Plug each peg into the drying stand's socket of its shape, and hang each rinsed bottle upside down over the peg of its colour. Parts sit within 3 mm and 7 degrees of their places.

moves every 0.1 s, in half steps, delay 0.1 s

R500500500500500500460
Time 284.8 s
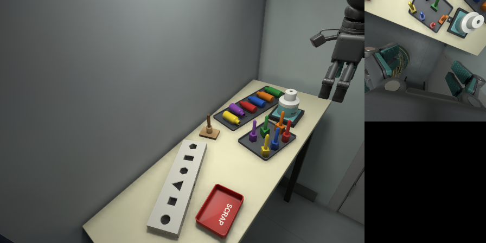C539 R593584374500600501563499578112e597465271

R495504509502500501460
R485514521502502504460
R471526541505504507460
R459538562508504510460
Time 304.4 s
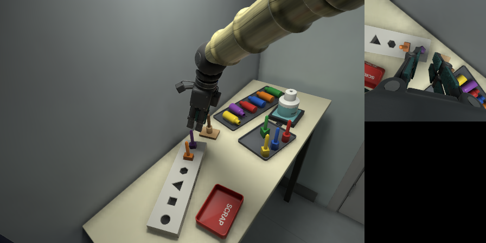C539 R502612389476596511540500592030e567496295

R605488492499514497500
R606492493499514497500
R609494492500512500500
R609494492500512500500e548460493
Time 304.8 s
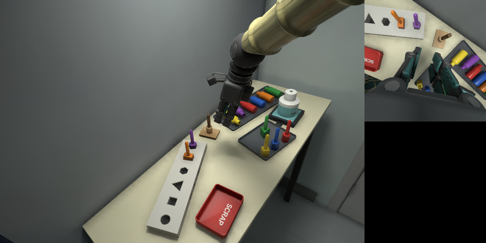C539 R526609387477596513550500587030e577485291

R606494493499514497500
R604494493499514497500
R595496493499512497500
R584498496499510497500
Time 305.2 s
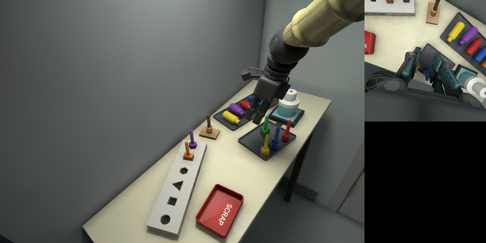C539 R549608385478596515558500581030e588476290

R562504497500508500500e523486500
R541510496500506500500e511494504
R523520497e501502510
R509526501499502497500e497508517
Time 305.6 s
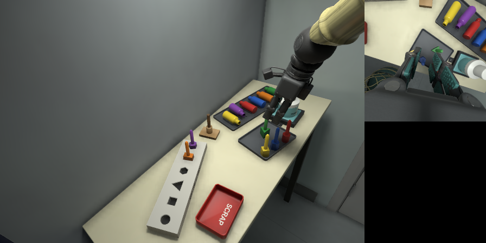C539 R562610384479596516563501578030e595472290

R502522501e496508514
R498512499e497504505
Re497502501
hold
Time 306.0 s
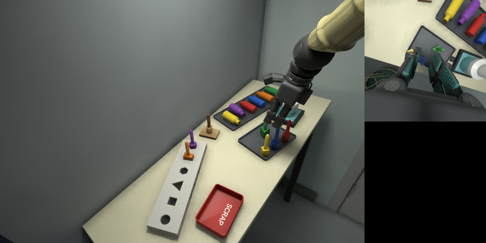C539 R562614385480597516563500577030e594473293

hold
hold
hold
R500518500502500501500
R500536500
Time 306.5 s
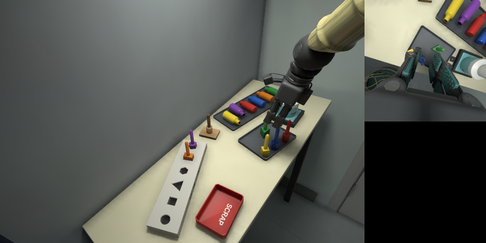C539 R562614385480597516563500578030e594473293

R500548500
R500548500
R500532500
R500516500e494508510
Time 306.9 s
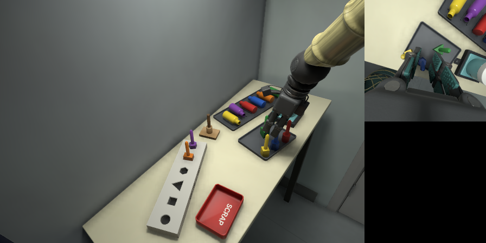C539 R562624385480597516563500578030e595476300

hold
R499500497
hold
R500500500500500500470
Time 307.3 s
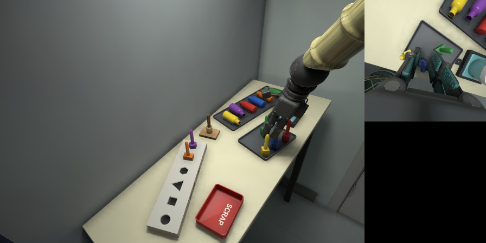C539 R562625385480597517563500578030e594477302

hold
R500500500
hold
hold
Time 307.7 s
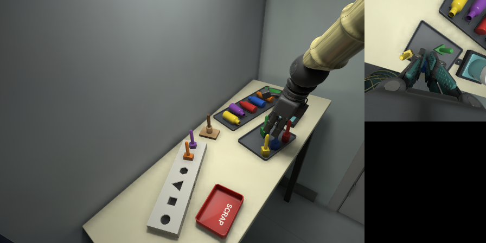C539 R562625385480597517563500578010e594477302

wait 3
R500482500
R500458500
R499428497
R493408496e497474431
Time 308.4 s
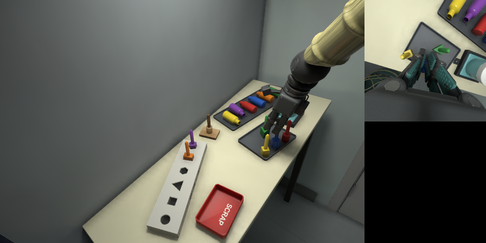C539 R562621385480597517563500578010e595476299

R481402493500502500500e485480422
R462412489500504500500
R436436486500506500500
R417464479498508499500
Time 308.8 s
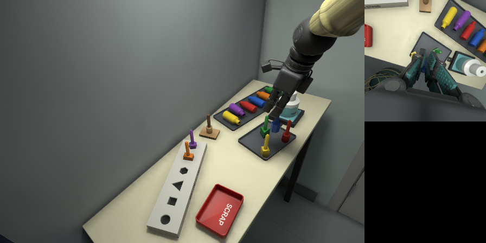C539 R558601383480596517564500576010e592471283

R405492477498510499500e448524462
R401512475500510500500e470518492
R404522474502508501500e479514504
R407522476502508501500e482516510
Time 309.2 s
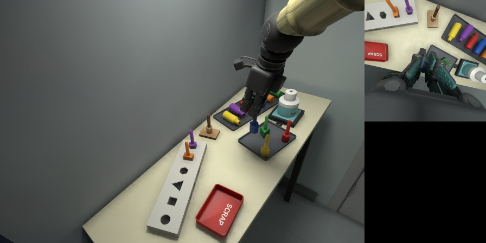C539 R538598378482597518570500572010e582475275

R406524475500510500500e484518519
R403522476499510502500e482520519
R403522476499510502500e473524514
R404524474501510503500e472528516
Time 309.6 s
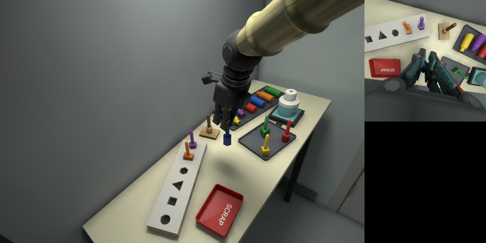C539 R516603373484597519575500566010e577480277

R407524473502508501500e476528521
R410522475500508500500e473532519
R420520479499508502500e472532516
R429520482501506503500e472530512
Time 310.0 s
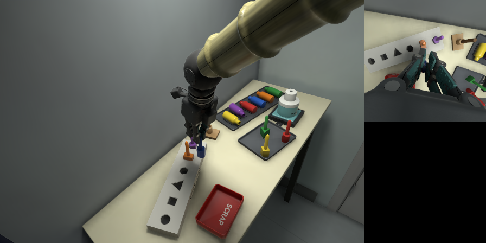C539 R496608368485597520579499561010e570487281

R450520487502506501500e480524511
R468522491500504500500e488518516
R482526494499502502500e491516516
R494528499e492514509
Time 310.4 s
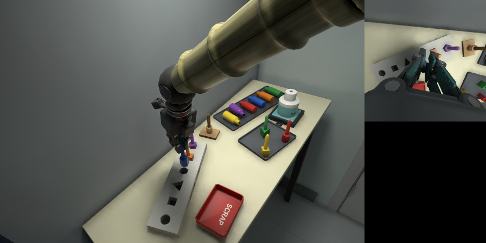C539 R484613365486597521582500557010e565492284

R498520499e494508506
R501508498e498502503
hold
hold
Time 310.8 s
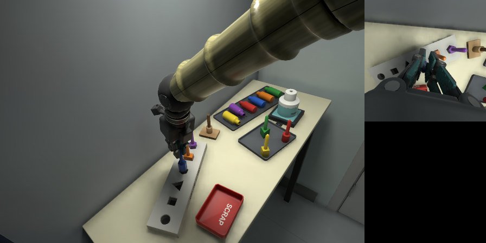C539 R483617364485597521582500557010e564494285

hold
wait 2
R499504502500498500500
R499508502
R500514500500498500500
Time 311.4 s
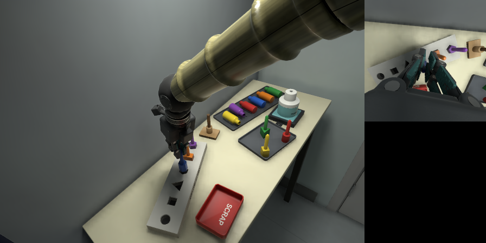C539 R483618364485597521582500558010e564495285

R501520498
R500526500
R500532500
R500542500
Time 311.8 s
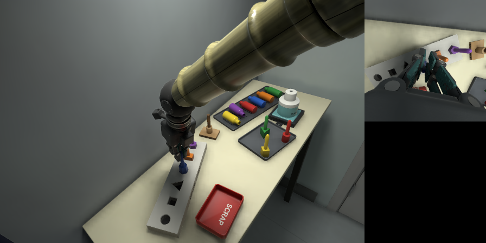C539 R483621365485597521581500558010e563496287

R500546500
R500534500
hold
hold
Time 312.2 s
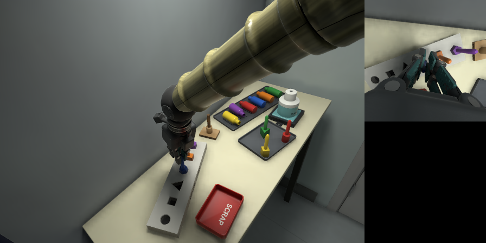C539 R482624364485597521581500558010e562498288

R502512501
R502500501
R502496501
hold
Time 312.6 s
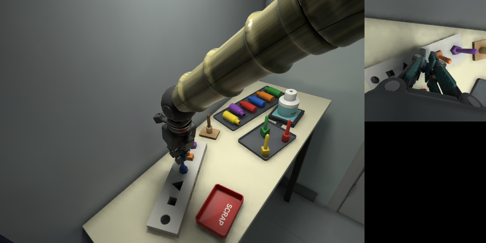C539 R482624364485597521581500558010e563497287

R500498500
R500500500
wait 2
R502500501501500498520
hold
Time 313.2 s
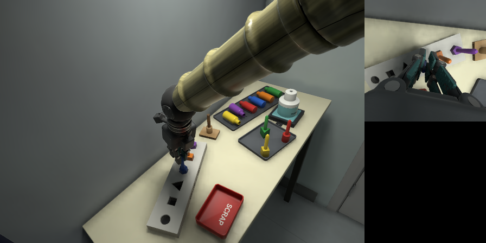C539 R482624364485597521581500558010e563497288

hold
R498500499500500500500
hold
hold
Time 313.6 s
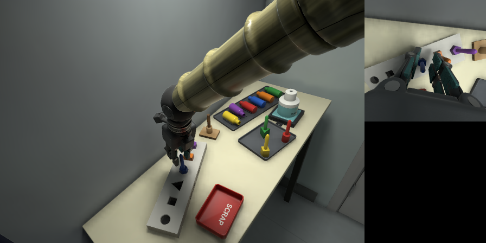C539 R483624365485597521581500558030e562498287

hold
R501478498
R503454499
R510424503
R520408509
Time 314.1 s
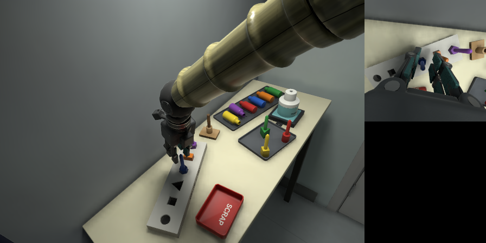C539 R483620365485597521581500558030e564495286

R542412523
R566432534500498500500
R582464541500496500500
R591490546
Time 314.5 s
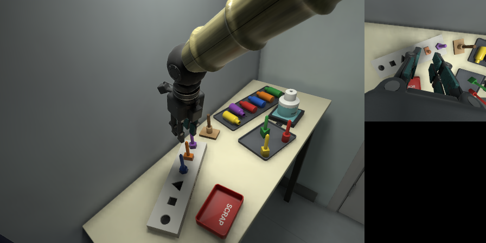C539 R492602369484596521581500559030e575484286

R596506547498498499500
R596512547498496499500
R596514547
R596514547501498498500
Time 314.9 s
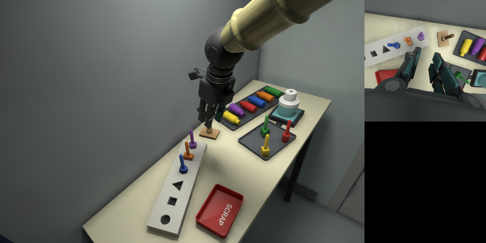C539 R513602379484597520579501561030e588478295

R596514547501498498500
R596514547500498500500
R597514548500496500500
R594512546
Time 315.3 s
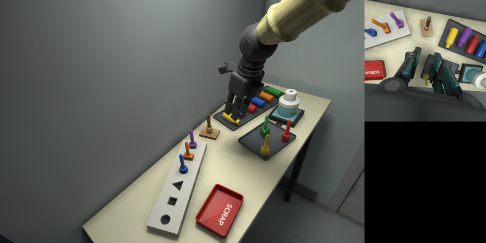C539 R534605390484597520578500562030e601475305

R585512541501498498500
R570512534501498498500
R554516527
R538518518
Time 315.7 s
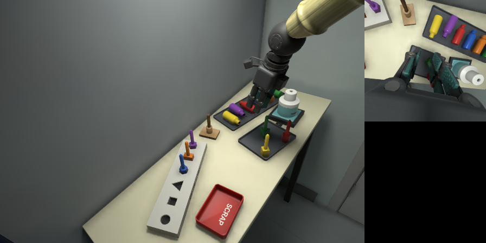C539 R553608399483597520577500564030e614474313

R520524509
R507528504
R502522501
R500510500
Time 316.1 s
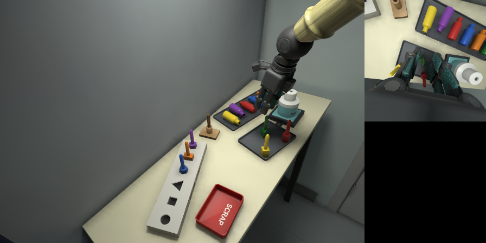C539 R558613402483597520577500564030e617476318

R501502498
hold
hold
hold
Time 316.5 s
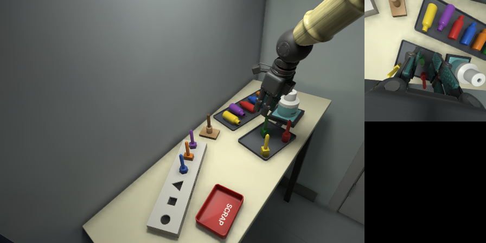C539 R559615402484597520577500564030e616476318

hold
R497518498500498500500
R497536498
R498544499
R499540497
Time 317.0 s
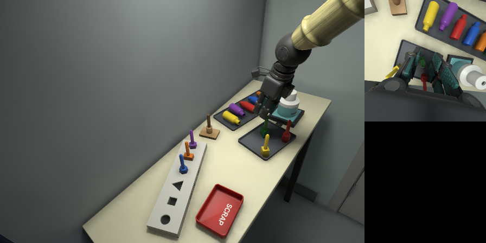C539 R558619402484597520576500565030e615478320

R499528497
R499514497
hold
hold
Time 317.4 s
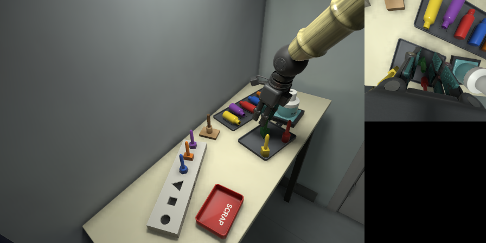C539 R558625402484597520576500565030e613481323

R500498500500500500470
R500500500
hold
hold
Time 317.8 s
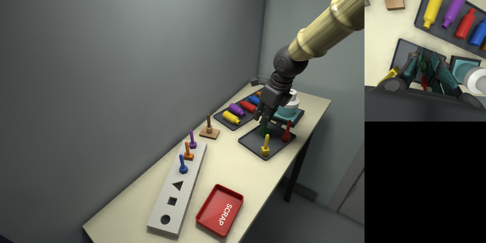C539 R558625402483597520576500565012e613481324

hold
hold
R500482500
R496462495500498500500
R469448477500492500500
